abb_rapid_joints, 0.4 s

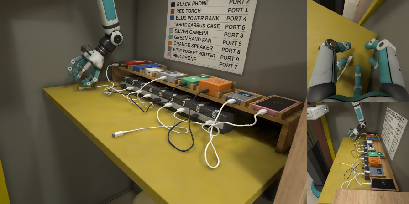R joints -25 78 80 -151 -60 124, 390 271 55, -65 17 -74, 46 87 -21, 65, tips 0 -40 147, 39 -12 147, 24 33 146, -24 33 146, -39 -13 146. Torso joints 964. Base. Camera 27 -681 300, 62 71 -34, 77 -64 5
MoveAbsJ [-24.9,78.4,79.7,-150.8,-60.2,123.6], vmax, fine, tool0;
g_MoveTo 65.2;
Set_thumb [0.0,-40.3,146.6];
Set_index [38.8,-12.5,146.5];
Set_middle [23.8,32.7,146.3];
Set_ring [-24.1,33.3,146.4];
Set_little [-39.3,-13.0,146.2];
Set_torso [963.7];
Set_base [0.0,0.0,0.0];

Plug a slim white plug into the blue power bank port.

MoveAbsJ [-25.3,78.1,80.7,-152.6,-58.0,123.2], vmax, fine, tool0;
g_MoveTo 54.7;
Set_thumb [0.0,-34.6,147.2];
Set_index [32.4,-10.6,147.2];
Set_middle [20.5,27.5,146.9];
Set_ring [-20.9,28.1,147.0];
Set_little [-34.0,-11.2,146.8];
